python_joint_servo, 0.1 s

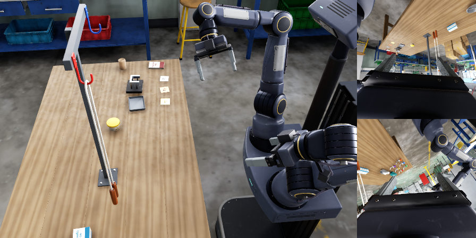R joints -37 0 -26 81 32 101 127, 327 -109 1279, -15 77 -62, -91 13 38, 110. L joints -8 -34 -8 95 10 86 124, 266 267 1278, 53 -51 -68, 75 65 10, 110. Torso joints 484. Base. Camera 543 823 1953, -6 -72 -69, -100 8 0
right.servo_j([-0.643, -0.007, -0.453, 1.419, 0.563, 1.759, 2.209])
right.gripper.move(0.110)
left.servo_j([-0.144, -0.590, -0.146, 1.650, 0.172, 1.504, 2.168])
left.gripper.move(0.110)
torso.move(0.484)
base.move(0.000, 0.000, 0.000)

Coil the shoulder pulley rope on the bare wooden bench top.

right.servo_j([-0.649, -0.007, -0.460, 1.425, 0.563, 1.755, 2.204])
left.servo_j([-0.145, -0.592, -0.149, 1.656, 0.171, 1.499, 2.164])
torso.move(0.491)
